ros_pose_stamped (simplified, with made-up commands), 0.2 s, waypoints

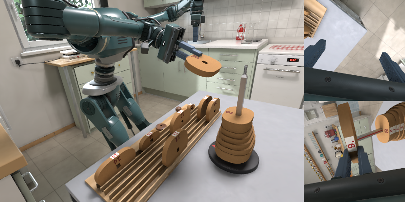R 491 -324 334, 85 -35 -39, -36 15 -92, 15. L 463 176 343, 0 0 -100, 0 100 0, 110. Base. Camera 517 -852 433, -29 86 -41, 96 28 -8
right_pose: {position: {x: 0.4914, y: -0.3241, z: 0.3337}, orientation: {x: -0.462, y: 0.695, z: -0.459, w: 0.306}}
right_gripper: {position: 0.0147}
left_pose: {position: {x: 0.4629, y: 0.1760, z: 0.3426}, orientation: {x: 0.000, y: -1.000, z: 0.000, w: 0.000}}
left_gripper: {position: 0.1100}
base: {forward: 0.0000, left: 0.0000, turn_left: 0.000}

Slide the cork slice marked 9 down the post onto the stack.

right_pose: {position: {x: 0.5204, y: -0.3212, z: 0.3477}, orientation: {x: -0.434, y: 0.653, z: -0.516, w: 0.345}}
right_gripper: {position: 0.0000}
left_pose: {position: {x: 0.4629, y: 0.1759, z: 0.3426}, orientation: {x: 0.000, y: -1.000, z: 0.000, w: 0.000}}
